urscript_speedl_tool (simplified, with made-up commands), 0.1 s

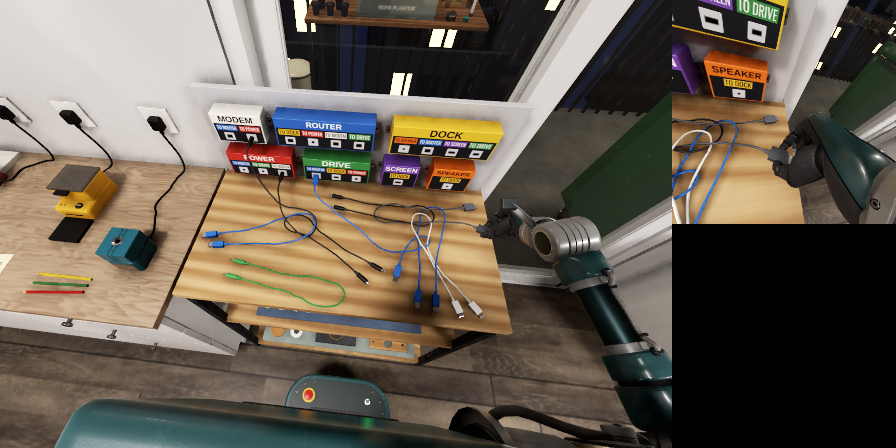R 383 599 365, -29 94 17, 52 1 85, 7, tips 15 32 124, 15 63 125, 7 45 63, -10 43 56, -22 41 51. Base. Head 6 57. Camera 665, 0 84 54, 100 0 0

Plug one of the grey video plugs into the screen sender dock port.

speedl(in_tool([-0.038, -0.073, -0.023, -0.16, -0.10, 0.68]), a=5)
rq_move(255)
set_thumb([0.000, 0.000, 0.000])
set_index([0.000, 0.000, 0.000])
set_middle([0.000, 0.000, 0.000])
set_ring([0.000, 0.000, 0.000])
set_little([0.000, 0.000, 0.000])
set_base([0.000, 0.000, 0.00])
set_head([0.00, 0.00])
